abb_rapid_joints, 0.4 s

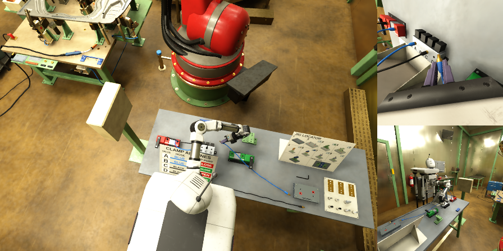R joints -12 104 112 95 -109 -104 70, 645 -158 123, -22 56 -80, 46 -66 -59, 14. Torso joints 681. Base. Camera 104 -23 1615, 38 10 -92, 21 -98 -2
MoveAbsJ [-11.5,103.8,112.3,94.9,-109.1,-103.6,69.9], vmax, fine, tool0;
g_MoveTo 13.5;
Set_torso [680.6];
Set_base [0.0,0.0,0.0];

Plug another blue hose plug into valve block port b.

MoveAbsJ [-16.5,103.4,110.4,95.5,-110.4,-104.2,81.2], vmax, fine, tool0;
g_MoveTo 0.2;
